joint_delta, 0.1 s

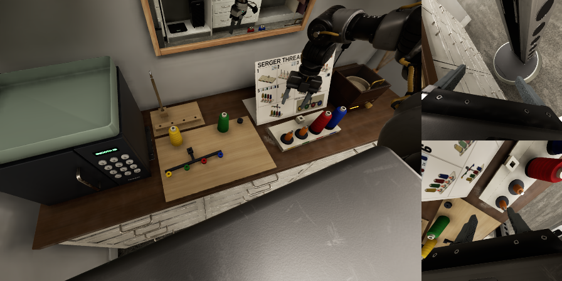R joints 100 59 -120 76 -76 18 -33, 476 -541 1089, -13 11 -99, -66 -75 0, 66. L joints -32 38 -7 125 -73 -20 134, 123 201 909, -9 -66 -75, -57 65 -51, 110. Torso joints 938. Base. Head -22 57. Camera 115 -26 1620, 50 -20 -84, -37 -93 0

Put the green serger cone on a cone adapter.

R484449529525503492558500 B500500500 E501500
